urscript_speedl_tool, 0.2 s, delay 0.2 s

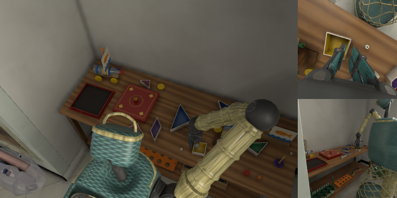R 159 1496 704, 0 100 0, -96 0 27, 20. Camera 2309, -6 82 57, 100 8 0

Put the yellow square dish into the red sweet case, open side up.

speedl(in_tool([0.002, 0.001, 0.073, 0.00, 0.00, 0.00]), a=5)
rq_move(209)
